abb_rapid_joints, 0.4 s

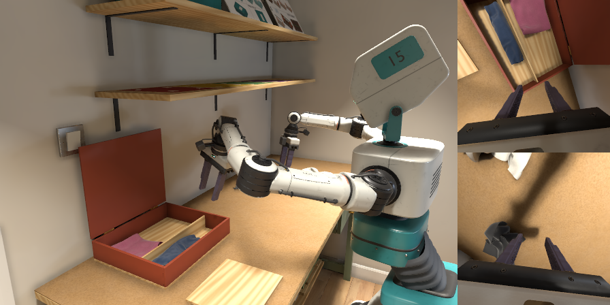R joints 103 40 -95 65 103 -88 -25, 597 -276 114, 10 14 -99, -78 63 1, 61. L joints 110 52 -92 91 90 -87 -57, 570 295 178, 35 -2 -94, 93 -10 35, 59. Torso joints 255. Base. Camera -179 1091 596, 62 -75 -25, -77 -63 -1
T_ROB_R: MoveAbsJ [102.5,39.7,-95.3,65.4,102.5,-87.9,-25.2], vmax, fine, tool0;
T_ROB_R: g_MoveTo 60.9;
T_ROB_L: MoveAbsJ [109.6,51.9,-92.1,90.8,90.4,-86.6,-57.1], vmax, fine, tool0;
T_ROB_L: g_MoveTo 59.1;
Set_torso [255.1];
Set_base [0.0,0.0,0.0];

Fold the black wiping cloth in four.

T_ROB_R: MoveAbsJ [101.1,34.4,-96.8,59.6,100.2,-85.8,-11.0], vmax, fine, tool0;
T_ROB_R: g_MoveTo 52.9;
T_ROB_L: MoveAbsJ [110.2,42.9,-92.7,89.4,96.7,-90.7,-57.8], vmax, fine, tool0;
T_ROB_L: g_MoveTo 61.0;
Set_torso [253.3];
